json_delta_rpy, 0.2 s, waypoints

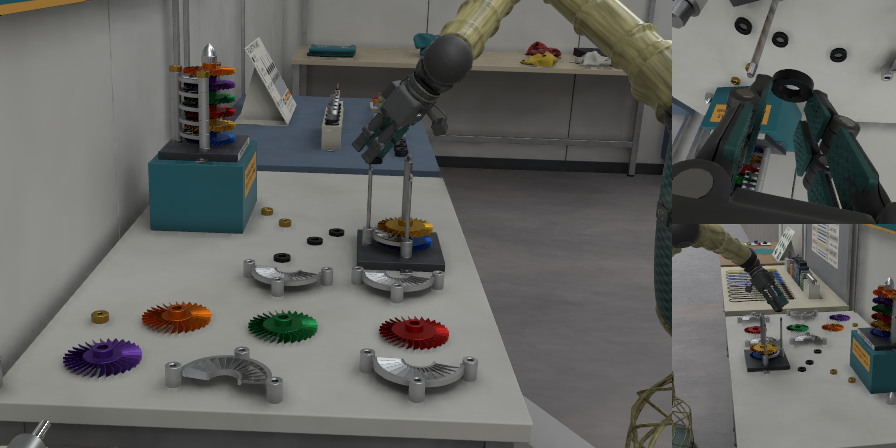R 680 -249 232, 56 -32 -77, 49 87 0, 31. Base. Camera 637 1351 579, 6 -95 -30, -100 -8 3

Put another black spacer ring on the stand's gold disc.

{"arm": {"position": {"x": -37.0, "y": -28.8, "z": 19.7}, "rotation": {"roll": -0.3, "pitch": 0.4, "yaw": 1.0}, "grip": 0.00}}
